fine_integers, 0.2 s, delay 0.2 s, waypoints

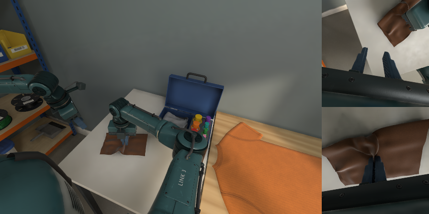R 448 50 14, 0 0 -100, 35 -94 0, 2. L 387 200 138, 23 -13 -97, -51 -86 -1, 35. Base. Camera 78 -235 605, 73 24 -64, 35 -93 5
44820,4952,1362,-30914,-5515,-39,245,38706,20036,13758,29412,-8164,3945,3494,0,0,0

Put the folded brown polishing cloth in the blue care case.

44703,4694,3562,-30942,-5653,-46,102,38798,20024,13646,29411,-8163,3933,3493,-40,55,-7
